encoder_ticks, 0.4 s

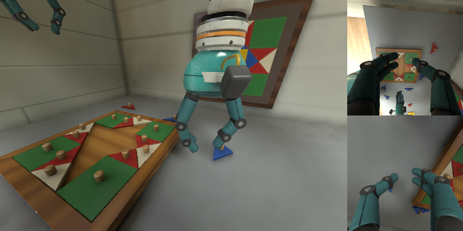R joints 109 27 -80 105 88 -84 -15, 371 66 76, 0 0 -100, -42 91 0, 29, tips 0 -23 146, 12 23 147, -12 23 147. L joints 102 116 -65 96 -71 105 9, 375 529 302, 0 1 -100, 100 2 0, 29, tips 0 24 146, 12 -22 147, -12 -22 147. Torso joints 422. Base. Camera 184 41 208, 82 40 -41, 44 -90 0
3288,2360,1134,3240,3053,1096,1882,29,0,-23,146,12,23,147,-12,23,147,3204,3365,1314,3136,1243,3238,2155,29,0,24,146,12,-22,147,-12,-22,147,422,0,0,2048

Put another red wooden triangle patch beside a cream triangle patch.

3241,2569,1132,3323,3057,1107,1576,29,0,-23,146,12,23,147,-12,23,147,3204,3365,1313,3136,1242,3238,2155,29,0,24,146,12,-22,147,-12,-23,147,422,0,0,2048
